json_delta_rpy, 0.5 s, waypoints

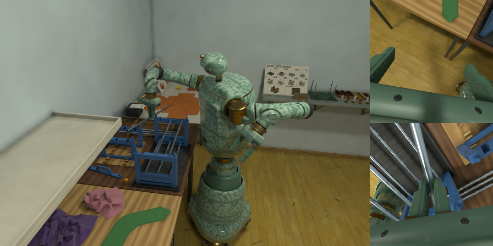R 471 -97 271, 0 0 -100, 62 -78 0, 10. L 243 526 343, 63 0 -78, -18 -97 -15, 110. Base. Camera 815 1396 1004, -31 -83 -46, -94 34 2

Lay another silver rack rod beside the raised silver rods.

{"right": {"position": {"x": 19.8, "y": 83.3, "z": -20.0}, "rotation": {"roll": 0.4, "pitch": -0.4, "yaw": 18.8}, "grip": 0.00}, "left": {"position": {"x": -0.7, "y": 0.1, "z": -0.5}, "rotation": {"roll": -0.2, "pitch": 0.2, "yaw": -0.4}}}
